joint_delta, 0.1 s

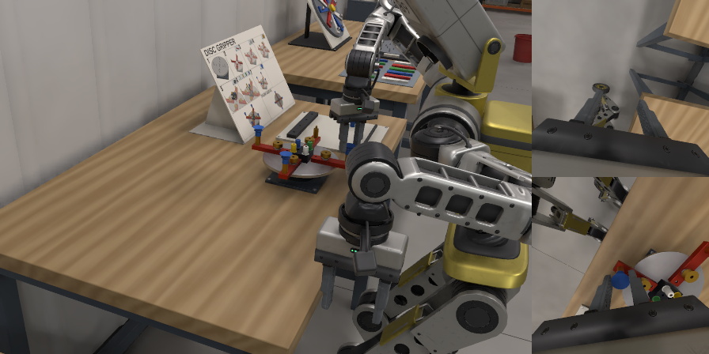R joints 120 35 -105 134 -70 76 138, 274 -96 119, 0 0 -100, 70 71 0, 29. L joints 82 137 -68 115 -77 103 -108, 107 548 162, 0 -1 -100, 100 1 0, 61. Torso joints 335. Base. Camera 12 1158 662, 32 -83 -45, -92 -38 5

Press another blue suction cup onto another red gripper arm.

R500500500500500500500514 B500500500
